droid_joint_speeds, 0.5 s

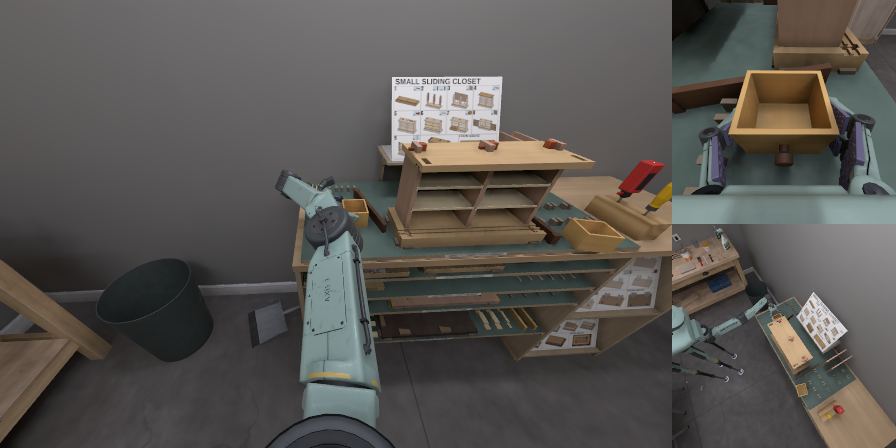R joints 9 98 -115 40 -119 108 113, 917 -99 54, 0 -87 -50, -100 0 0, 92. Torso joints 619. Base. Camera 243 -5 512, 80 -4 -60, -6 -100 0

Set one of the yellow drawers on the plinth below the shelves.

[0.24, 0.29, 0.17, 0.56, 0.13, 0.06, -0.03, 0.31, 0.000, 0.000, 0.000, 0.000]
